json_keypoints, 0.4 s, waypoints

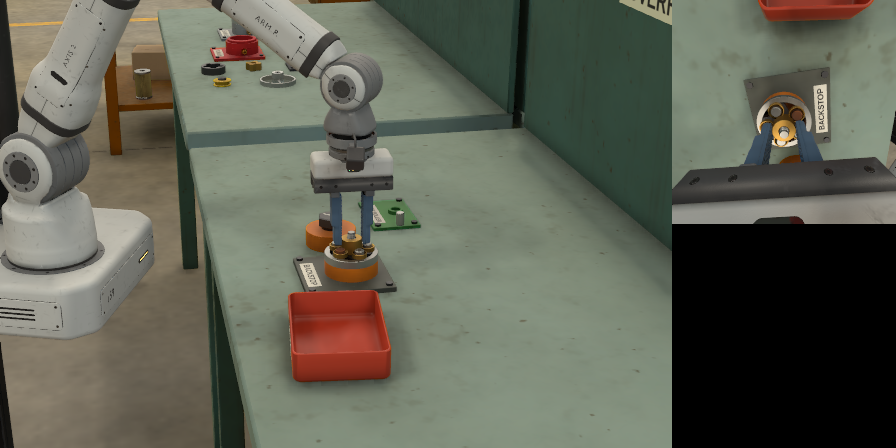R 571 -107 66, 0 0 -100, -95 -31 0, 30. Camera 815 -1568 680, -17 91 -37, 98 18 0
{"arm": {"points": [571.3, -106.6, 185.9, 595.0, -99.1, 66.0, 547.9, -114.4, 65.9]}}

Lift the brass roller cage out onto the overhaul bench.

{"arm": {"points": [571.4, -106.6, 202.3, 581.2, -103.6, 82.3, 562.2, -109.8, 82.3]}}
